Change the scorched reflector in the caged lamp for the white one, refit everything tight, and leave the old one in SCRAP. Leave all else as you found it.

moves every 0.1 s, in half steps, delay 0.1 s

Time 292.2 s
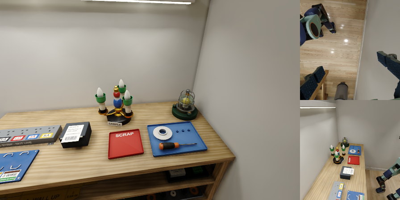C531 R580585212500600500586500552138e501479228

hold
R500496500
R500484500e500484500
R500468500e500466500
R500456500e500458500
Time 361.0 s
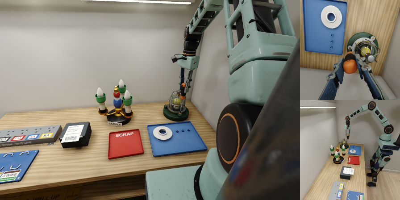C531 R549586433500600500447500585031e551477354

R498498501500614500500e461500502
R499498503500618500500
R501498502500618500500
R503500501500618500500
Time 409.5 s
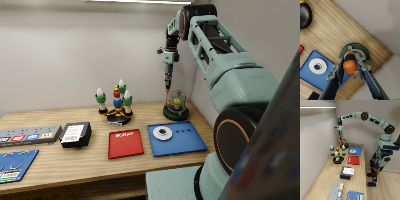C531 R529587457501600500534500594031e534503371

R500508500500382500500
R500508500500382500500
R502508499498382501500
R502508499498390501500
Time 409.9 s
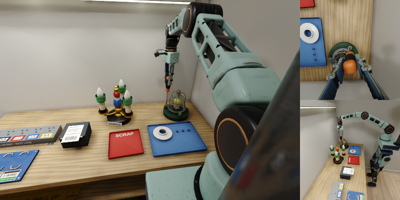C531 R529587457501600500449500586031e538502371

R502508499500430500500
R500508500500474500500
R500508500
hold
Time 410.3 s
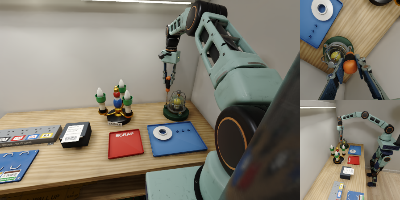C531 R529587457500600500413500549031e540502371

R500506500
R500496500
R498482501500500500500
R493464503500510500500
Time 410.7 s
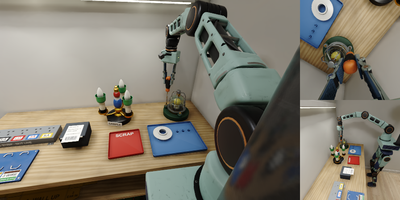C531 R529586457500600500413500549031e540501370

R487450501500522500500
R489440496500540500500
R494426487500558500500
R502412479500572500500
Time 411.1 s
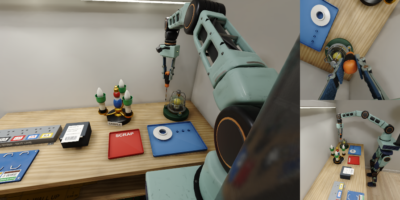C531 R527574457500600500427500568031e538498369

R504404476498580501500
R507410477498584501500
R510424482498586501500
R515448489498584501500
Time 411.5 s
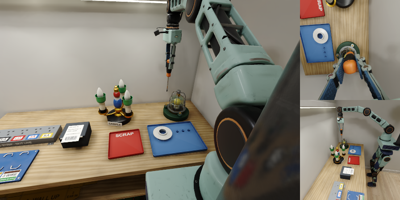C531 R528555452500600500478500598031e537490365

R522470495498584501500
R526488499498584501500
R528496505501586502500
R530500504500586500500
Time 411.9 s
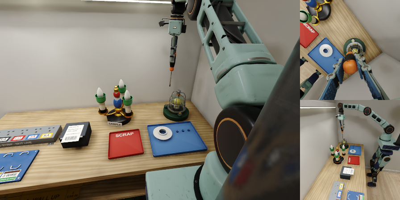C531 R532549451499600499533501594031e538490364

R528500505498584501500
R528500505498584501500
R528502505500584500500
R528500505500584500500
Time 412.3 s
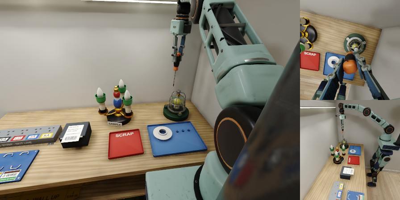C531 R538549452498600499584502555031e540492366

R528498505500584500500
R528500505499586503500
R530500504499586503500
R530500504500584500500
